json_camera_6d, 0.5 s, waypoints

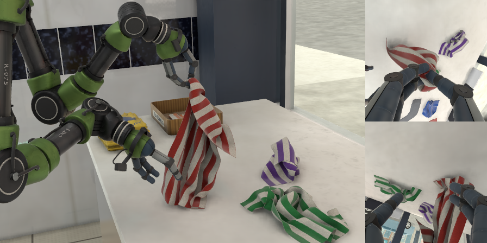R -47 140 1198, 56 71 43, -68 10 73, 79, tips 0 -48 146, 12 48 147, -12 48 147. L 13 -111 1309, 37 84 39, 83 -49 27, 0, tips 0 7 145, 12 -3 147, -12 -3 147. Base. Camera 644, -5 -95 -30
{"right": {"position": [-0.047, 0.140, 1.198], "rotation": [-0.474, 0.699, -0.536, -0.679, 0.097, 0.728], "gripper": 0.079, "thumb": [0.000, -0.048, 0.146], "index": [0.012, 0.048, 0.147], "middle": [-0.012, 0.048, 0.147]}, "left": {"position": [0.013, -0.111, 1.309], "rotation": [-0.419, -0.222, 0.880, 0.827, -0.494, 0.270], "gripper": 0.000, "thumb": [0.000, 0.007, 0.145], "index": [0.012, -0.003, 0.147], "middle": [-0.012, -0.003, 0.147]}, "base": [0.000, 0.000, 0.000]}

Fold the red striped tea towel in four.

{"right": {"position": [-0.051, 0.144, 1.211], "rotation": [-0.493, 0.750, -0.441, -0.611, 0.061, 0.789], "gripper": 0.079, "thumb": [0.000, -0.049, 0.146], "index": [0.012, 0.048, 0.147], "middle": [-0.012, 0.048, 0.147]}, "left": {"position": [0.025, -0.167, 1.290], "rotation": [-0.447, -0.192, 0.874, 0.768, -0.584, 0.265], "gripper": 0.000, "thumb": [0.000, -0.018, 0.130], "index": [0.012, 0.016, 0.136], "middle": [-0.012, 0.017, 0.136]}, "base": [0.000, 0.000, 0.000]}
